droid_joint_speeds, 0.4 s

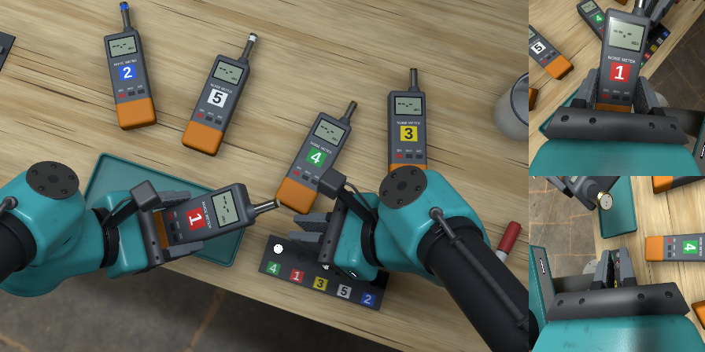R joints -11 38 99 44 43 -94, 593 -31 114, 4 76 -65, 96 -21 -19, 12. L joints -2 29 107 57 36 -115, 584 126 128, 31 -75 -59, -93 -38 0, 55. Camera 491 11 920, 21 2 -98, 11 -99 0

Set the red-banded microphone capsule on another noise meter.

[0.21, 0.09, -0.28, 0.55, 0.66, -0.13, 0.91, 0.00, 0.00, 0.00, 0.00, 0.00, 0.00, 0.52]
